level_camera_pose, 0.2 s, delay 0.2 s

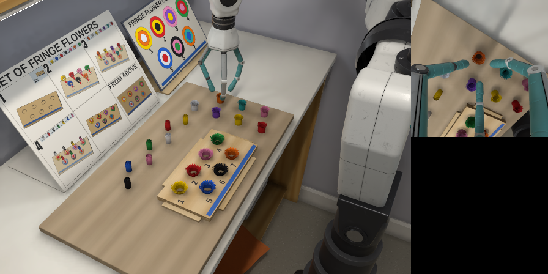R 48 684 986, 0 100 -1, 89 -1 -46, 44, tips 0 -29 199, 25 14 199, -25 15 199. Base. Camera 756, 0 66 75, 100 0 0
R512671497500600499589499454044t500500500i500500500m500500500 B500500500

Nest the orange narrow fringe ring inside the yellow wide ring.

R512673501500600500589500454045i501500500
